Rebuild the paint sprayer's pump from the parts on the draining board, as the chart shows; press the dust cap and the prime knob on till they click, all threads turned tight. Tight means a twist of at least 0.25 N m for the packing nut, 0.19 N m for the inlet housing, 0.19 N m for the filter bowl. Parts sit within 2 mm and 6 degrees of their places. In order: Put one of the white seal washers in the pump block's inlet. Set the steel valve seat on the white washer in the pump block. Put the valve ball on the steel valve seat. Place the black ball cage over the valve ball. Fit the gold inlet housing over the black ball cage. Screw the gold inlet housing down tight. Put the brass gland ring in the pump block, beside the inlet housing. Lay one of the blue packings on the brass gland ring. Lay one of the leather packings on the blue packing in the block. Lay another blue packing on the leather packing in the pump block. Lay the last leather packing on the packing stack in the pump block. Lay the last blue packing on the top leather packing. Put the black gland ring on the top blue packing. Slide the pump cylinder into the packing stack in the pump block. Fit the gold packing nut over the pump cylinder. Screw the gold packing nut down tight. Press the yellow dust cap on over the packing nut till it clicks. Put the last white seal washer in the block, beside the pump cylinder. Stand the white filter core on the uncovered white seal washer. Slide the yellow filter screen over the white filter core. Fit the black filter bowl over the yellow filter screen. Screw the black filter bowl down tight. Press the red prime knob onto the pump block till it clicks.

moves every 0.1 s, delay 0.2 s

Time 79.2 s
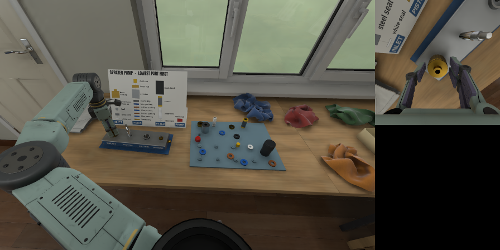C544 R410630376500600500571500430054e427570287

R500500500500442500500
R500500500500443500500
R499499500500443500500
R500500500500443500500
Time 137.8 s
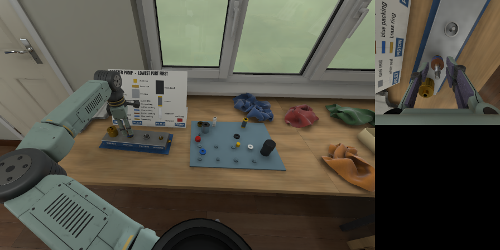C544 R432624374500600500527500404040e426570284

R505460499
R518471496500498500500
R535490493500495500500
R550507490500492500504e498504498
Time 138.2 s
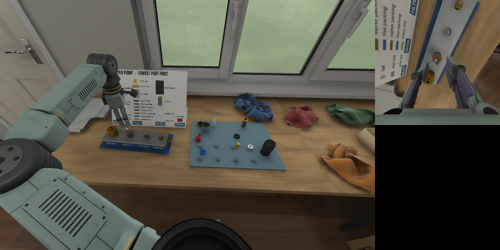C544 R435610373500600500528500404040e427563284

R554514489500490500500
R553515488500488499500
R552515488500486499500
R553514489500483499500
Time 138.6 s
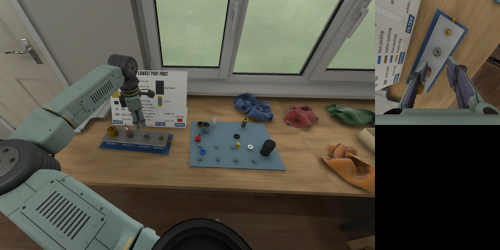C544 R453613369499600501538501408044e427564283

R555515489499481499500
R552514489499481499500
R553515489500480499500
R553514489500481500500
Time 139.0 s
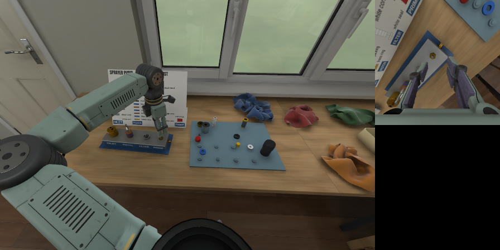C544 R478620364500600500562500422044e429564288

R553514489500482500500
R553514489500484499500
R553515489500487499500
R552516489500489499500
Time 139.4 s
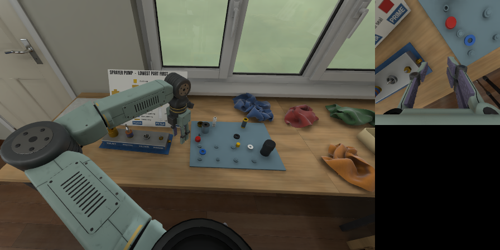C544 R500626360499600500580501440044e434564297

R550517489500490499500
R539518491500493499500
R521518495
R508515498
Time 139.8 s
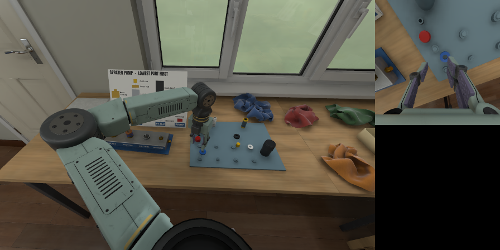C544 R519633355500600500588500452044e443564308

R502508500
R500502500500500500500
hold
hold
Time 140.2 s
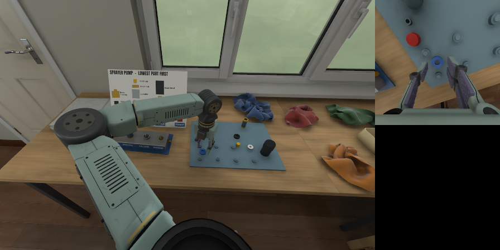C544 R521637355500600500588500452044e444566309

hold
R500506501
R500512501
R500516500
R500514500500500500475e500511502
R500510500
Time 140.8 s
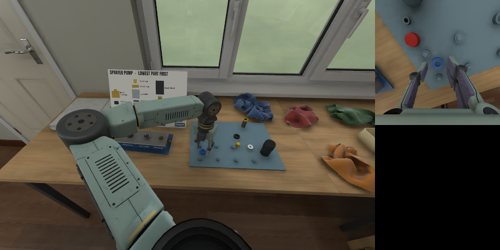C544 R521640355500600500588500452044e444567309

hold
R500501500
hold
hold
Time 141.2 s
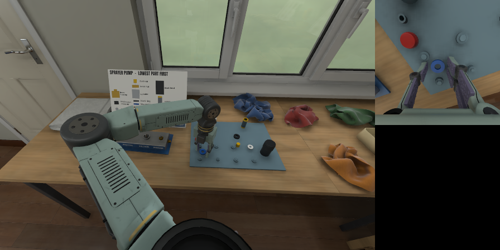C544 R521643355500600500588500452039e444571310

hold
hold
hold
R499493500
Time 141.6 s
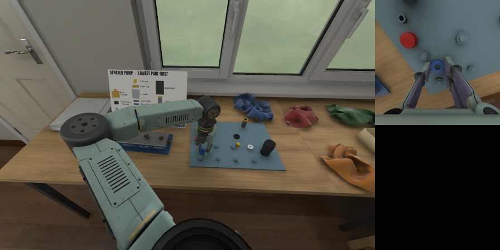C544 R521643355500600500588500452029e444571310

R498484500
R490472502500502500500
R479468504500504500500
R465472508500506500500
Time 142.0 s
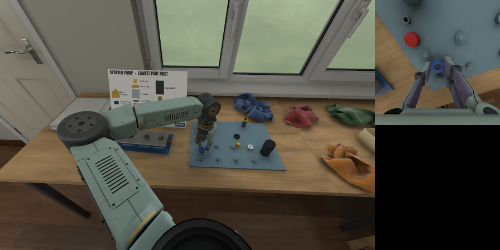C544 R520637355500600501587500451029e443567308

R455481510499508500500
R449485511499511500500
R448486510500513500500
R448485511501515500500
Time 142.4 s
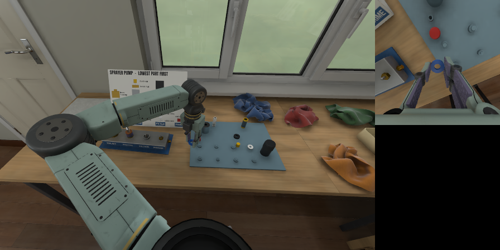C544 R503628359500600500581499442029e435564299

R448485511500517501500
R449486511500519501500
R450486511500520501500
R449486511500519501500
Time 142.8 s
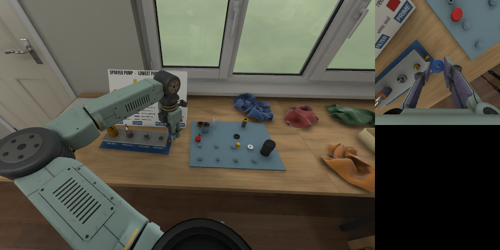C544 R481622363501600500565500424029e429564289

R447485511500519501500
R449485511500517500500
R448485511500515500500
R449486511500512501500
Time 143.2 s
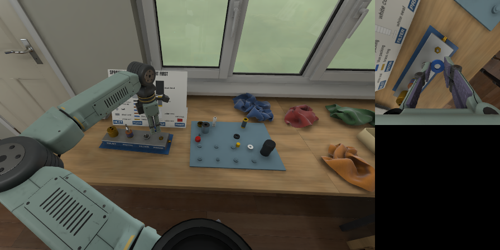C544 R460616368501600500543500410029e427564284

R449486511501510501500
R451490510501507501500
R455495510500505501500
R471505507500503501500
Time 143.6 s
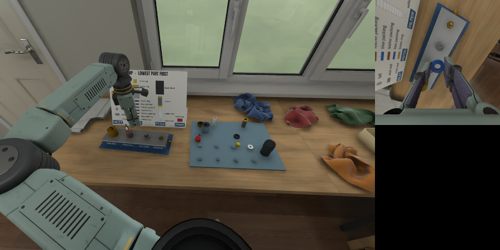C544 R439610372501600500530500404029e427563283

R488513504
R498512501
hold
R500500500
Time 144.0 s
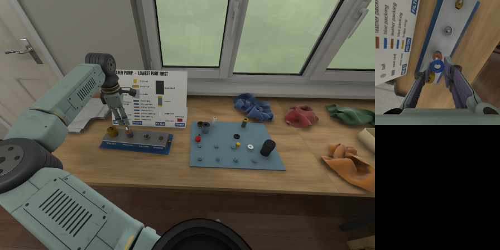C544 R432613374500600500527500404029e427565284

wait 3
R501502500
R501505500
R500510500
R500513500
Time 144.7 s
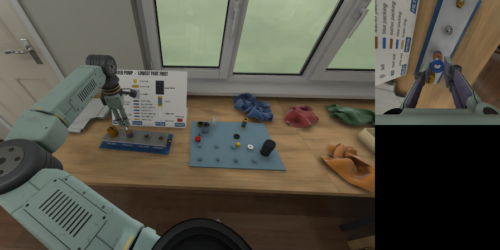C544 R432614374500600500527500404029e427565284

R500517500
R500520500
R500521500
R500519500
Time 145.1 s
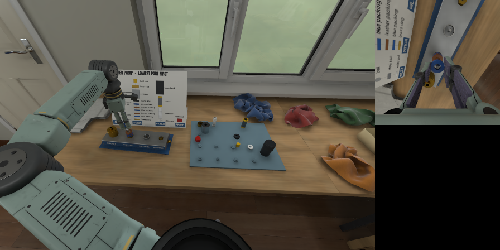C544 R432620374500600500527500404029e426569284

R500515500
R500510500
R500504500
hold
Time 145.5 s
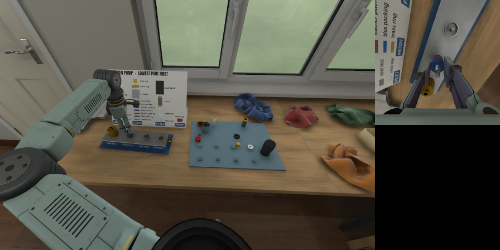C544 R432627374500600500527500404029e425572284

R500500500
hold
hold
R500500500500500500511
hold
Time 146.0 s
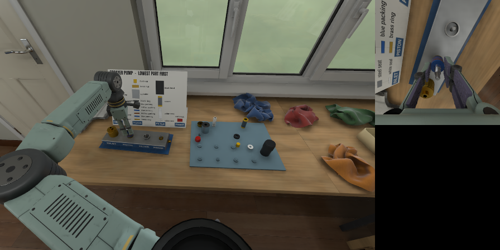C544 R432628374500600500527500404029e425572284

hold
hold
R500496500
R500488500
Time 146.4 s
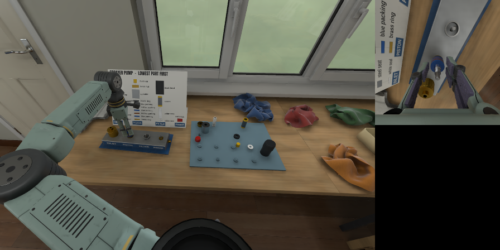C544 R432628374500600500527500404040e425572284

R500477500
R500469500
R503464500
R507460500
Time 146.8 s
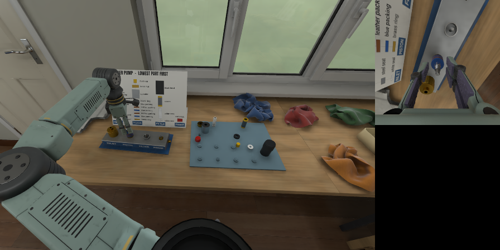C544 R432621374500600500527500404040e426568284

R520468501
R537486502
R551503502500500500504e504503510
R556509502
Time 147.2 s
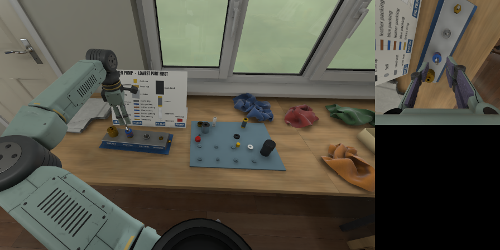C544 R437607374500600500527500404040e428561286

R556510502
R556510502
R556510503
R556509502
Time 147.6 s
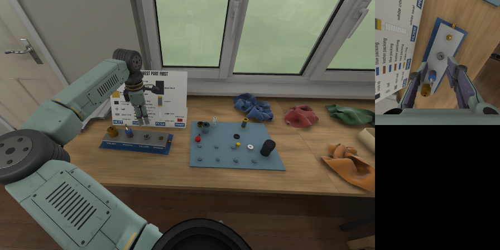C544 R459611375500600501527501404044e431563291

R555509502
R554509502
R555510502
R554509502
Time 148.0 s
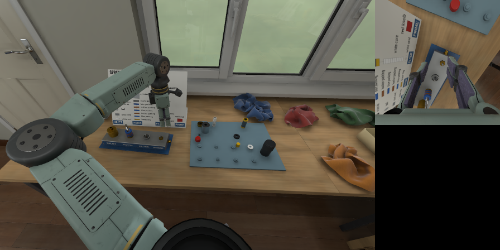C544 R483614376500600501527501404044e437563300

R555509502
R555509502
R556510502
R556509503
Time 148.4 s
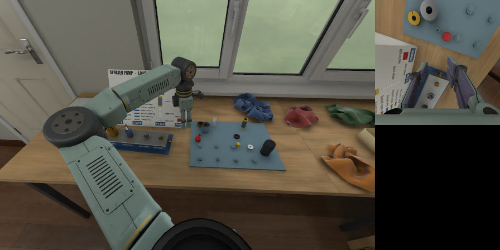C544 R505618377500600500527500404044e446564311

R554509503
R555509502
R554509502
R555509502
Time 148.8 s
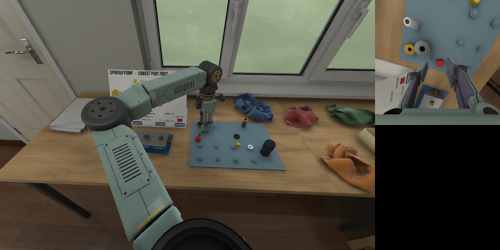C544 R528622378500600500527500404044e460565322

R555509502
R554509502
R551512502
R546518502
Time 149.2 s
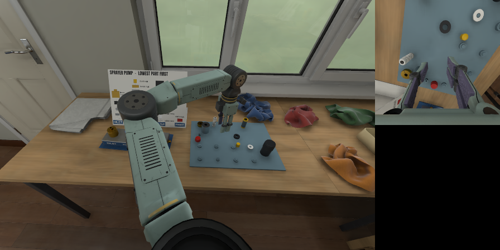C544 R551626379500600500527500404044e477566331

R532522501
R516522501
R504516500
R499508500
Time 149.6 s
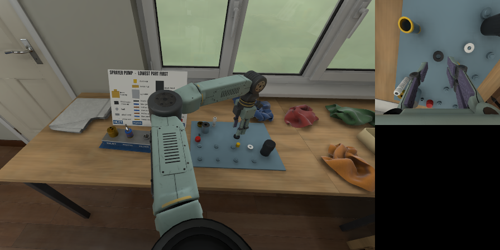C544 R568634379500600500527500404044e489571335

hold
hold
hold
hold
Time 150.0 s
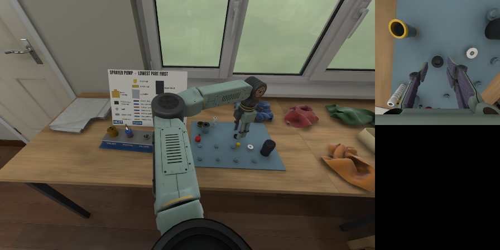C544 R568637380500600501527500404044e489572335

R500506500
R500513501
R500517501
R500515500499500500475
R500509500
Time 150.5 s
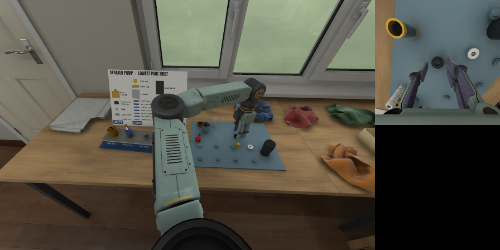C544 R568640380500600501527500404044e489574335

R500504500
hold
hold
hold
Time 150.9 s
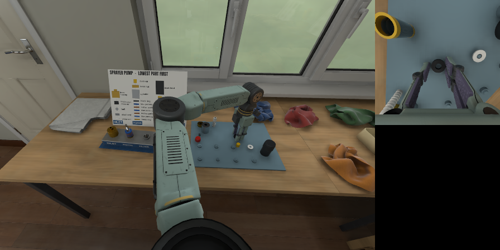C544 R568643380500600500527500404030e489575335

hold
hold
R500492499
R496483499
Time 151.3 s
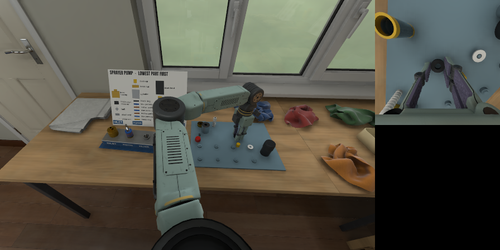C544 R568643380500600500527500404029e489575335

R482476500
R465476499
R453480499
R447484498e457494484
